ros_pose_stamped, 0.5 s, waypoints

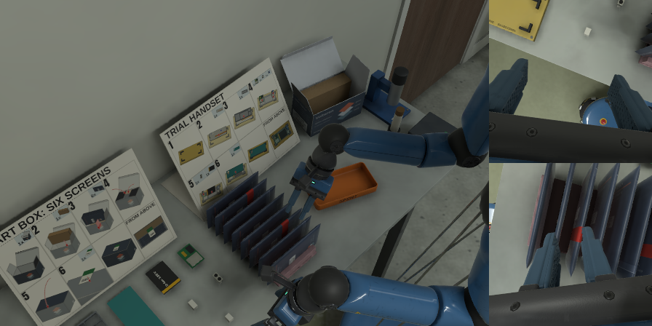R 444 -19 167, 22 43 -87, 97 -9 21, 28. L 419 292 230, 47 0 -88, -26 -96 -14, 94. Base. Camera 311 774 1390, 20 -58 -79, -94 -33 0
right_pose: {position: {x: 0.4443, y: -0.0193, z: 0.1673}, orientation: {x: -0.699, y: -0.669, z: -0.237, w: 0.080}}
right_gripper: {position: 0.0279}
left_pose: {position: {x: 0.4187, y: 0.2921, z: 0.2298}, orientation: {x: -0.959, y: 0.144, z: -0.242, w: 0.037}}
left_gripper: {position: 0.0940}
base: {forward: 0.0000, left: 0.0000, turn_left: 0.000}

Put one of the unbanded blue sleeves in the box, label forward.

right_pose: {position: {x: 0.4383, y: 0.0729, z: 0.1672}, orientation: {x: -0.797, y: -0.487, z: -0.307, w: 0.185}}
left_pose: {position: {x: 0.4188, y: 0.2922, z: 0.2298}, orientation: {x: -0.959, y: 0.144, z: -0.242, w: 0.037}}
base: {forward: 0.0000, left: -0.0001, turn_left: 0.000}
